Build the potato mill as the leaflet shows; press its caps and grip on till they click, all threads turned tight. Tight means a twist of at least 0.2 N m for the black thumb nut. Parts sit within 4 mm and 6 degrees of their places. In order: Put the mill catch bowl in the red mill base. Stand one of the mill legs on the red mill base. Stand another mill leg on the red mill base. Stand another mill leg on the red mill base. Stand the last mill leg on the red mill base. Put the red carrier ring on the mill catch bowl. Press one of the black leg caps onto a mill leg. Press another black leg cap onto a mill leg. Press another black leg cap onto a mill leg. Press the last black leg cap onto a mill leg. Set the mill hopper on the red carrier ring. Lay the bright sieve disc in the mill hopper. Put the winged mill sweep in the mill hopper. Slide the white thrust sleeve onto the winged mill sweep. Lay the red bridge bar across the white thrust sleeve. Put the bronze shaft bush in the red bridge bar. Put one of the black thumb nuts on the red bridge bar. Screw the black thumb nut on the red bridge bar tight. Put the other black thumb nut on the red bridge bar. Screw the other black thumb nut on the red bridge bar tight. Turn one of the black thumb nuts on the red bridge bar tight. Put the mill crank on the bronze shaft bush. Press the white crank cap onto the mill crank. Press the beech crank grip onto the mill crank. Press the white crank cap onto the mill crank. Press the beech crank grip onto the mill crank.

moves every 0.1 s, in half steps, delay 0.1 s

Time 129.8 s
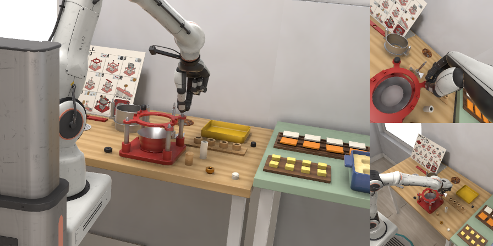C517 R509606646501600503515497599007t522552676i534580678m508581678r486561579l469560572e449500538

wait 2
R499500497
R497504496501500498500
R496508495
R496508498501500498500
R498508499
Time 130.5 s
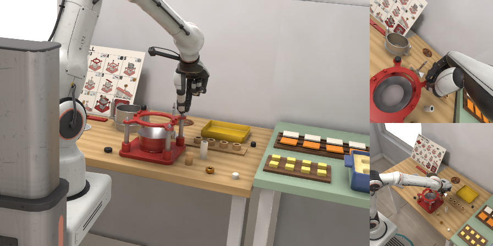C517 R508607646501600503515497599007t522552676i534580678m508581678r486562579l469560572e449500537

R498510499
R501510498
R501510498
R499510497
R497510496t501522492i497487495m500486493
